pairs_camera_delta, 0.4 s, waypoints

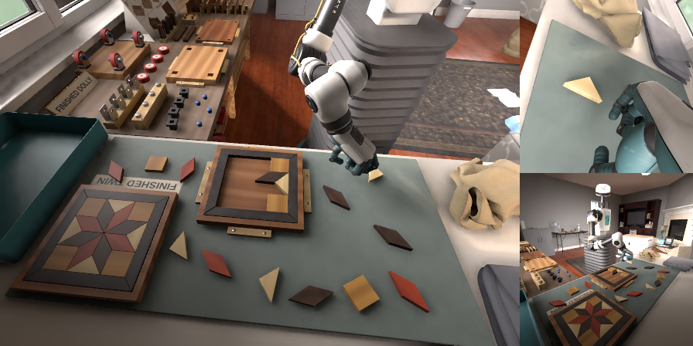R 234 -12 650, -2 64 77, 88 37 -29, 22, tips 16 21 107, 17 73 108, 6 44 74, -10 41 66, -22 39 59. Base. Camera 538, 1 -64 -77

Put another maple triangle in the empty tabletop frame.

position x=+85 y=+3 z=+17 rotation rx=+0.6 ry=-6.0 rz=-7.1 thumb thumb_x=+1 thumb_y=+0 thumb_z=+0 index index_x=+1 index_y=-1 index_z=+0 middle middle_x=+0 middle_y=+0 middle_z=-1 ring ring_x=+0 ring_y=-1 ring_z=+0 little little_x=+0 little_y=+0 little_z=+0 | base forward=+0 left=+0 turn_left=+0.0
